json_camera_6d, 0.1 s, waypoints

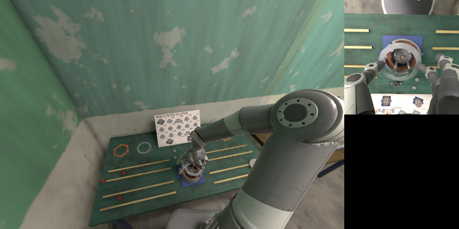R 137 327 769, 0 78 63, -99 11 -13, 92, tips 0 -60 176, 30 94 176, 0 55 178, -30 96 176. Base. Camera 865, 0 -78 -63
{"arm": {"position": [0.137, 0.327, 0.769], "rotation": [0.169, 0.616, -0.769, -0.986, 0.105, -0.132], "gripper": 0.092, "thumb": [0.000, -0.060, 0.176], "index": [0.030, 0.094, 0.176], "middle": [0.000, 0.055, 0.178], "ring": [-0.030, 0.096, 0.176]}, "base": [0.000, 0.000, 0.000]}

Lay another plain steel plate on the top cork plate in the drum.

{"arm": {"position": [0.130, 0.327, 0.769], "rotation": [0.203, 0.612, -0.764, -0.979, 0.127, -0.158], "gripper": 0.077, "thumb": [0.000, -0.050, 0.176], "index": [0.030, 0.095, 0.175], "middle": [0.000, 0.040, 0.177], "ring": [-0.030, 0.096, 0.176]}, "base": [0.000, 0.000, 0.000]}
